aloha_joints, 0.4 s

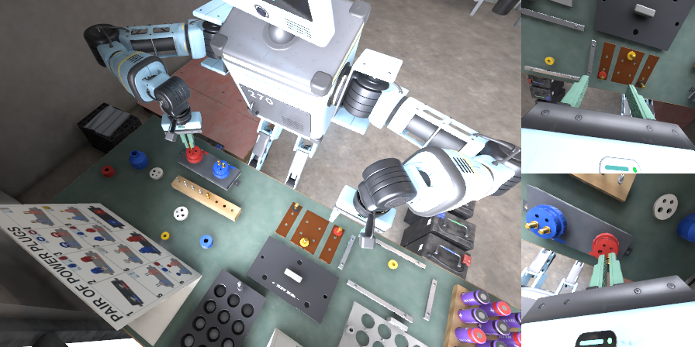R joints 118 52 -92 137 91 -89 48, 344 -189 96, 0 1 -100, 61 -79 -1, 6. L joints 125 78 -84 126 -79 100 -130, 377 360 174, -1 -1 -100, 1 -100 1, 68. Torso joints 418. Base. Camera 686 270 754, -47 -25 -85, -51 86 3
[2.174, 1.355, -1.468, 2.193, -1.379, 1.754, -2.277, 0.62, 2.059, 0.900, -1.602, 2.394, 1.593, -1.548, 0.839, 0.06, 0.418, 0.000, 0.000, 0.000]

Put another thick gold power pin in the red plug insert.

[2.174, 1.355, -1.468, 2.193, -1.379, 1.754, -2.276, 0.62, 2.038, 0.901, -1.616, 2.395, 1.562, -1.536, 0.840, 0.00, 0.418, 0.000, 0.000, 0.000]
